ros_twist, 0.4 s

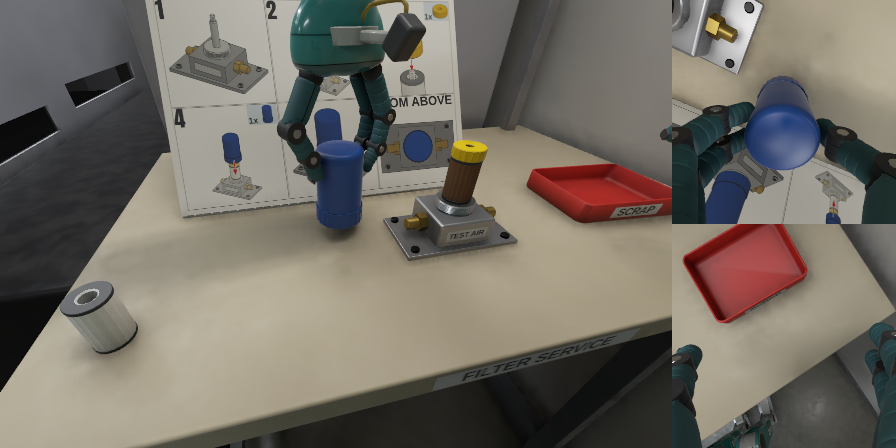R 442 -393 138, 35 -13 -93, -32 -95 1, 126, tips 0 -75 146, 12 74 147, -12 74 147. L 494 -3 92, 0 0 -100, -60 80 0, 44, tips 0 31 145, 12 -30 146, -12 -30 146. Base. Head 0 35. Camera 196 0 220, 82 0 -58, 0 -100 0

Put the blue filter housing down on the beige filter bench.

right_twist: {linear: {x: 0.000, y: 0.000, z: 0.000}, angular: {x: 0.00, y: 0.00, z: 0.00}}
right_gripper: {position: 0.126}
right_thumb: {thumb_x: 0.000, thumb_y: 0.000, thumb_z: 0.000}
right_index: {index_x: 0.000, index_y: 0.000, index_z: 0.000}
right_middle: {middle_x: 0.000, middle_y: 0.000, middle_z: 0.000}
left_twist: {linear: {x: 0.000, y: 0.001, z: -0.015}, angular: {x: 0.00, y: 0.00, z: 0.00}}
left_gripper: {position: 0.029}
left_thumb: {thumb_x: 0.000, thumb_y: 0.000, thumb_z: 0.000}
left_index: {index_x: 0.000, index_y: 0.000, index_z: 0.000}
left_middle: {middle_x: 0.000, middle_y: 0.000, middle_z: 0.000}
cmd_vel: {linear: {x: 0.000, y: 0.000}, angular: {z: 0.000}}
head: {pan: 0.00, tilt: 0.00}
